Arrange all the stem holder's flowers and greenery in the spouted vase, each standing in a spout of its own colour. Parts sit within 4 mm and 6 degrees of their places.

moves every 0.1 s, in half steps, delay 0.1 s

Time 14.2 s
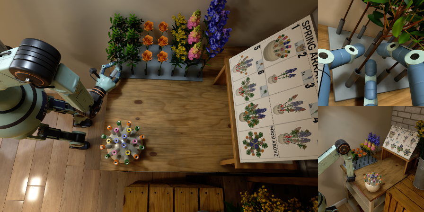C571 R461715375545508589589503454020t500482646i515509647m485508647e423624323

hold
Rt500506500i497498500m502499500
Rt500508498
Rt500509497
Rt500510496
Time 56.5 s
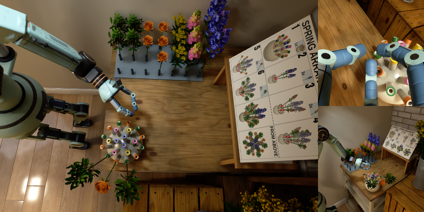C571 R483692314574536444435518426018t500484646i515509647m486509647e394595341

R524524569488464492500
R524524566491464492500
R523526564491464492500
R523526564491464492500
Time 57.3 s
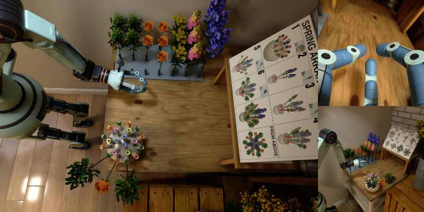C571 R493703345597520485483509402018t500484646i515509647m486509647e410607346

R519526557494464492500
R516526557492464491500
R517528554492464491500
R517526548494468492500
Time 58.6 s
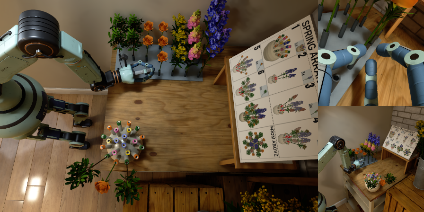C571 R501713369595511529530499405018t500484646i514509647m486509647e422622345

R511498504
R521500506501498502500
R531500508504498502500
R536500509
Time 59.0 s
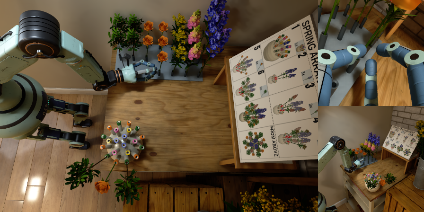C571 R506713370595511530530501405018t500484646i514509647m486509647e423623345

R536502512503500500500
R526502509503500500500
R518502506
R510500502
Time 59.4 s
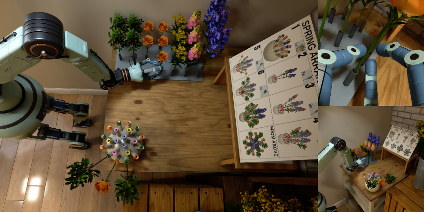C571 R512714372595510531530502405018t500484646i514509647m486509647e424625346

hold
hold
R497500503
R497500505
R497500505
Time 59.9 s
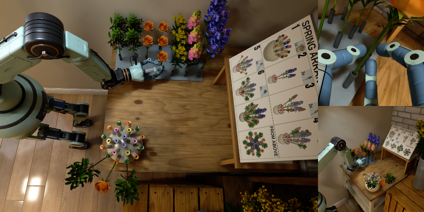C571 R512714372595510531530502405018t500484646i514509647m486509647e424625346

hold
hold
hold
Rt500508498i497498500m501499500
Rt500510496
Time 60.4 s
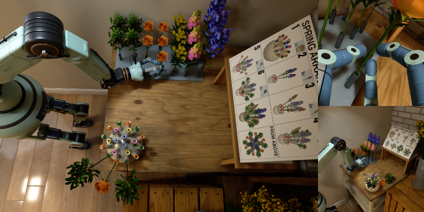C571 R511714373595510531530502405016t500485646i514509647m486509647e424625346

Rt500510496
Rt500510495
Rt500509496i498496499m501498499
Ri497494498m502497498
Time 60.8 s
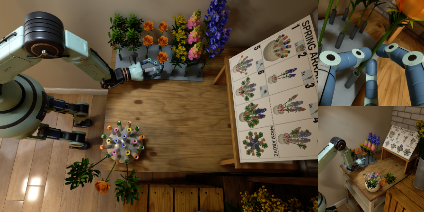C571 R511714373595510531531502405011t500493643i512510647m486509647e424625346

Ri496491497m502496498
Rm502494497
hold
hold
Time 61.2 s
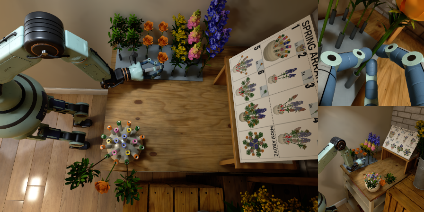C571 R511714373595510531530502405010t500493644i512509647m486509646e424625346

R502490499
R502476499
R500462500
R500454500
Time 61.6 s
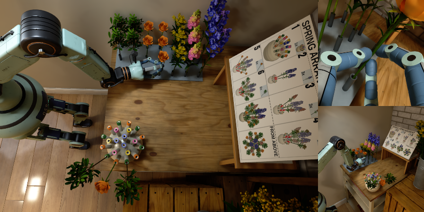C571 R512709373595510531530502405010t500493644i512508647m486508646e422621346

R502452499
R503458497498502501500
R503466487498508504500
R501474476500514506500
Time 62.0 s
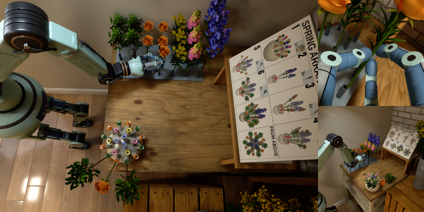C571 R512700371595512528528502404010t500493644i512508647m486509646e416614345

R499478459498522507500
R502480443496530508500
R501482436496534511500
R500486432496534511500
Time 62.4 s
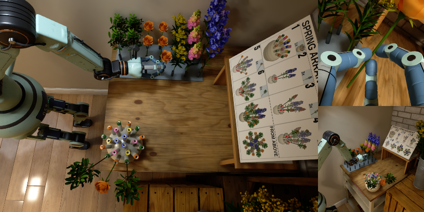C571 R513696360598518509508501400010t500493644i512508647m486509646e410608344

R499486428496536511500
R498486426495536509500
R497486424495536509500
R498486423495536509500
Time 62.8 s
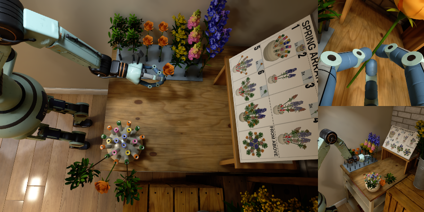C571 R512693343595525483483498401010t500493644i512508647m486509646e406604343

R500486422496538511500
R497486422496536511500
R496486420495536509500
R496486420495536509500
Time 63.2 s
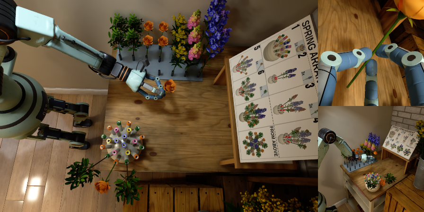C571 R511690325586531458458493409010t500493644i512508647m486509646e404602342

R496486417496538511500
R496486417496536511500
R493486417498536510500
R492486416499536511500
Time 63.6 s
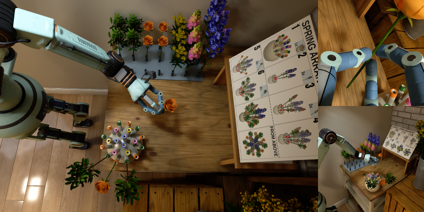C571 R510687307569536437437487423010t500493644i512508647m486509646e405603339

R490486414500536513500
R489486415500536513500
R487488417500534513500
R487490417503534513500
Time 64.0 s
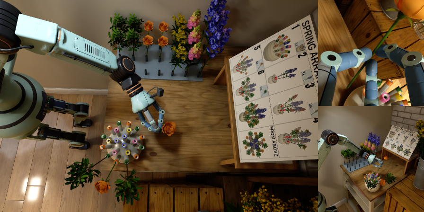C571 R507684288547542422421480442010t500493644i512508647m486509646e408605336

R485490416504534515500
R483492420506532516500
R481496425507532515500
R479500426506532513500
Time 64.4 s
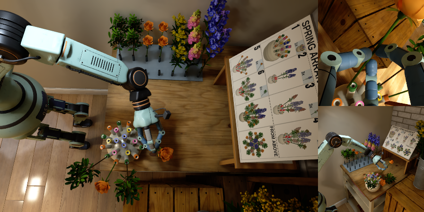C571 R503683270521550416412473462010t500493644i512508647m486509646e413610330

R479504434506528513500
R479508447506524513500
R483510464503516510500
R488512479501510504500
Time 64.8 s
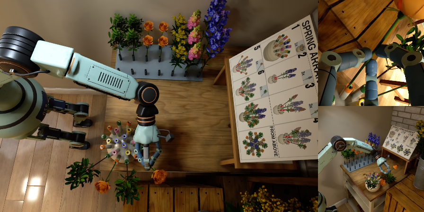C571 R498685258501554416409466476010t500493644i512508647m486509646e418617325

hold
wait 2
R500500500
hold
R497502503498498501500
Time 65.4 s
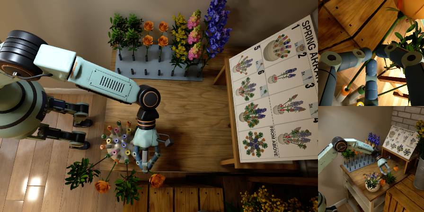C571 R497686257500554416409465478010t500493644i512508647m486509646e419617325

R495506504
R495508504
R495510504
R495508504
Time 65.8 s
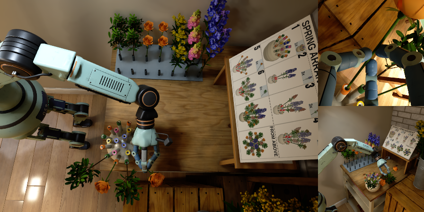C571 R496687258500553416409465477010t500493644i512508647m486509646e418617325

R497508505
R495510507
R494510505
R495508504
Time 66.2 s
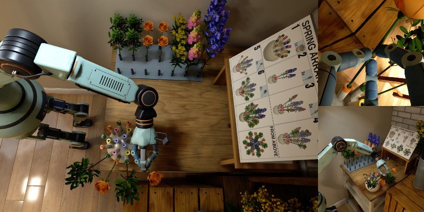C571 R495689259500553415409465477010t500493644i512508647m486509646e418617325

R497508505
R497510505
R497510505
R497508505
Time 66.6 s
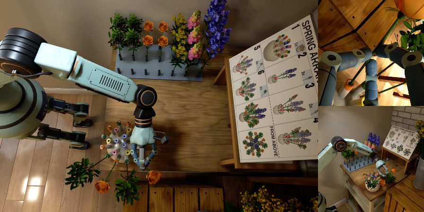C571 R494691260500553415409465478010t500493644i512508647m486509646e418617326

R497508505
R495508504
R495510504
R497508505
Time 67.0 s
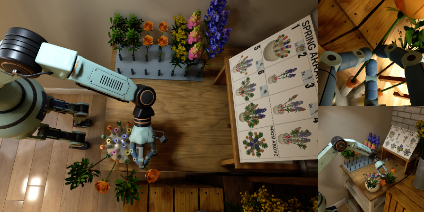C571 R493693261500553415409465478010t500493644i512508647m486509646e418617326

R495508507
R494508505
R495508504
R495510504
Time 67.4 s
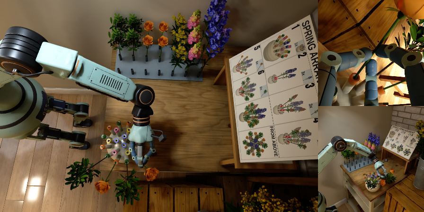C571 R492694262500553415409465477010t500493644i512508647m486509646e418616327

R495510504
R497508505
R497508505
R495510504
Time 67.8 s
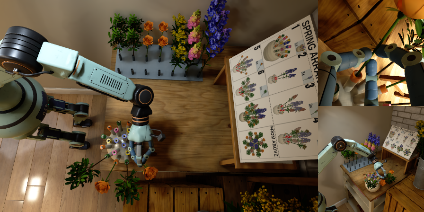C571 R492696263500553415409465477010t500493644i512508647m486509646e418617327

R500500500
R502496499
hold
hold
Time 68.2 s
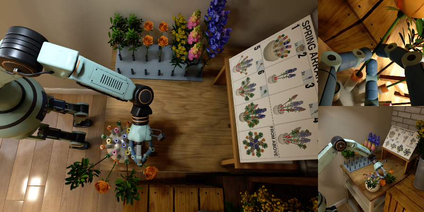C571 R492696263500553415409465478010t500493644i512508648m487509646e418617327

hold
hold
R499500498t500504497i498495498m500499500
R497500500t500501500i500499500m500499500
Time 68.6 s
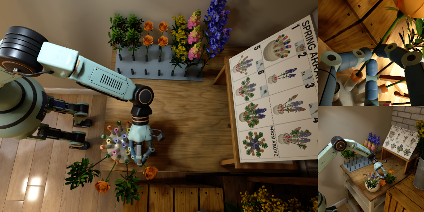C571 R492696263500553415409465478010t500492644i512508648m487509646e418617327

Rt500498500i502501500m499501500
Rt500498500i502501500m498501500
hold
hold
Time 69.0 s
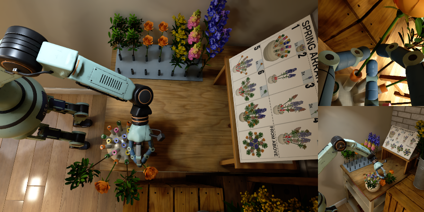C571 R491696263500553415409465478014t500490644i514509648m485510646e418616327

Ri501500500m500499500
Rm502498500
hold
R501494507
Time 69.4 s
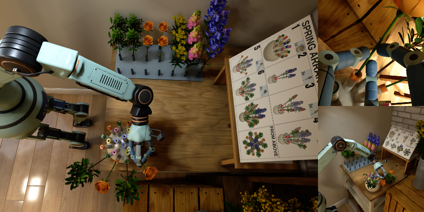C571 R491696263500553415409465478014t500490644i515509648m486509646e418616327

R500488518
R503482531499496498500
R508478543497492497500
R514482554496484493500t500497501
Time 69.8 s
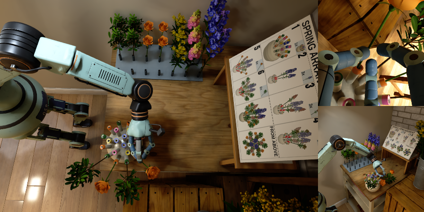C571 R492693269503553415409465475013t500490644i515509648m487508646e416614330

R520488561495474488500t500495502i500500499m499500500
R521492569496468485500t500495502i500499499
R522500573494468484500
R522508576496468485500t500498501
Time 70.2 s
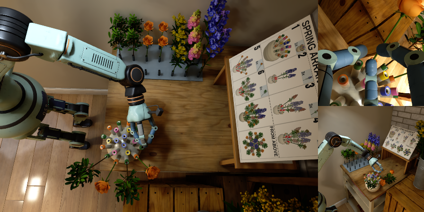C571 R497691284527548416414473457017t500485646i515509647m486508646e411608336

R523514577496466485500
R520520577496466485500
R519522578498466486500
R520524580500464487500
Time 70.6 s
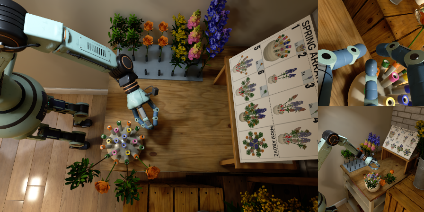C571 R502694301552541425425481437017t500484647i515508647m486508646e409606341

R518526581500464487500
R517528580500464487500
R519528578503464487500
R517526577504464489500
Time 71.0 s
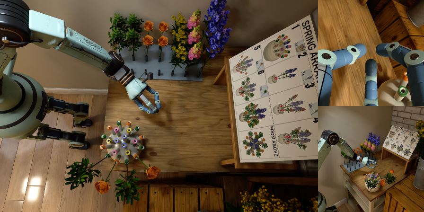C571 R507700320574535442443487419018t500484647i515508647m486508646e410608344

R516524575504464489500
R516524572504464489500
R516524572504464489500
R515522571504464489500
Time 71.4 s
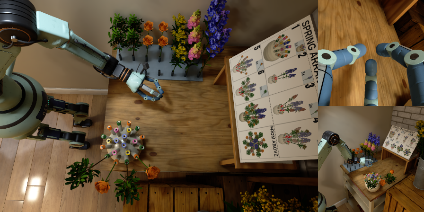C571 R511705337589530465465494406018t500484647i515508647m486508646e413611347

R515522568503464487500
R514522564503464487500
R513520562504464489500
R512520561504462489500
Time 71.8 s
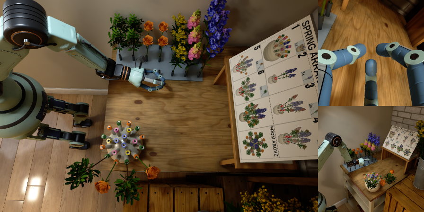C571 R513710353597523490491498400018t500484647i515508647m486508646e418616348

R514520557504464486500
R514520551504466486500
R513518544504470489500
R513514531502478490500
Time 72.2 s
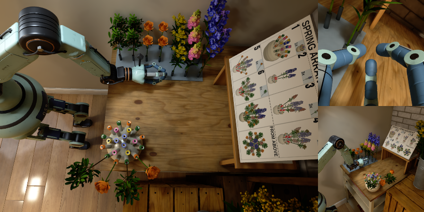C571 R516714365598515515515501401018t500484647i515508647m486508646e423624347

R513510518500486494500
R511504509500492497500
hold
hold
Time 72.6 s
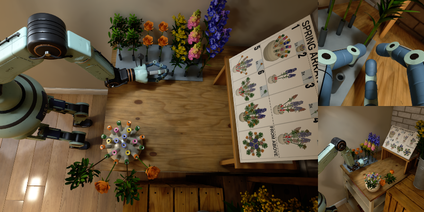C571 R518715368597512522522501402018t500484647i515508647m486508646e425627347

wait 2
R506500500
R515500503
R525500505
R532500510503500500500
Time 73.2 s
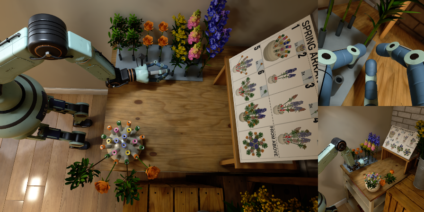C571 R520715369597512522522501402018t500484647i515508647m486508646e426628347

R537500510
R536502509
R525502505
R515502503
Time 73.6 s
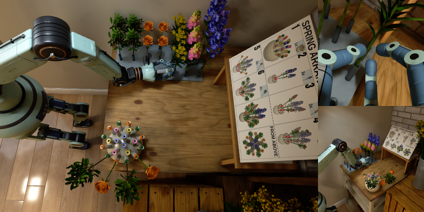C571 R528715371597511522522502402018t500484647i515508647m486508646e428631348

R508502501
R503500500
hold
hold
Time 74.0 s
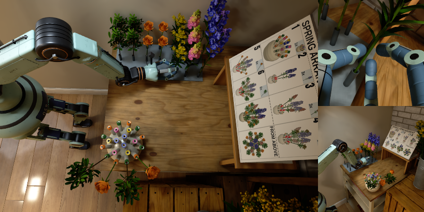C571 R529715371597512522522502402018t500484647i515508647m486508646e428632348

R498500504
R498500507
hold
R498500501
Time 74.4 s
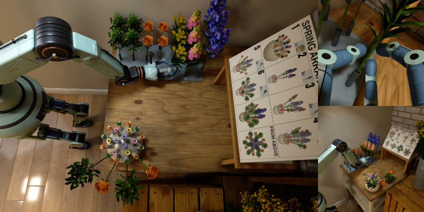C571 R529715372597512522522502402018t500484647i515508647m486508646e428632348

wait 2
Rt500505500i497498500m501499500
Rt500510496
Rt500511495
Rt500511494
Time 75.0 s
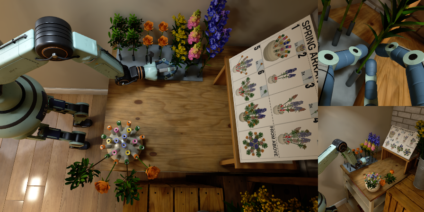C571 R529715372597512522522502402012t500490645i513507647m486508646e428631348

Rt500510494i498498499
Rt500510495i498496499m501498500
Ri498494498m501497500
Rt500509495i497492497m502495499
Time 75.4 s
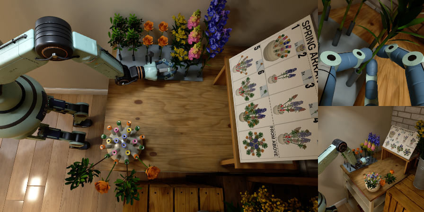C571 R529715372597512522522502402010t500494643i512509647m486509647e428631348

Ri497491497m502494499
Ri496491496m502493498
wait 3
R500498503
R501488502
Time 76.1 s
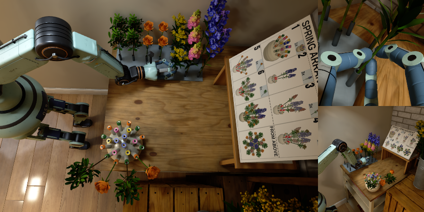C571 R529715372597512522522503402008t500493643i511508646m487508647e428631348

R500476500
R500462500m500499499
R503450500
R502452499501502502500m499498499
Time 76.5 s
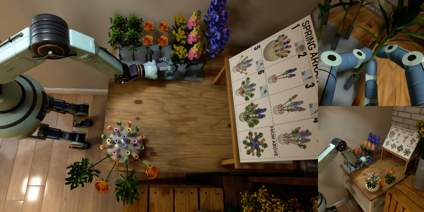C571 R529709372597512522522502402009t500494643i511508646m486509647e424626348

R498458494m500496499
R487466482501506502500m500495498
R478470464501512502500m501492498
R467474442501520504500
